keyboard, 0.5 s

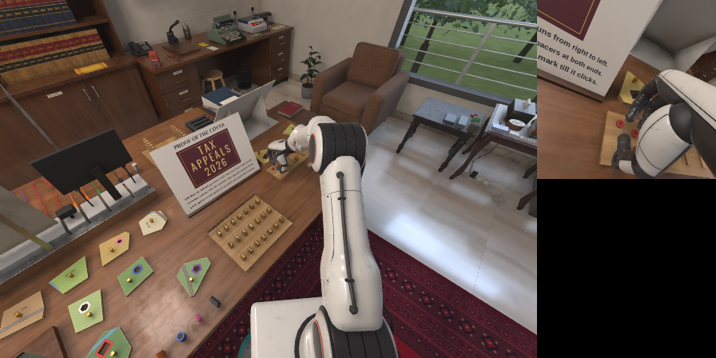R 40 775 794, -1 100 -1, -51 0 86, 11, tips 24 43 155, 25 90 156, 9 62 105, -14 57 93, -30 56 84. Base. Camera 808, 0 73 68, 100 0 0

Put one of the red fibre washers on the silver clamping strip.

> a10 w16 e18 x1
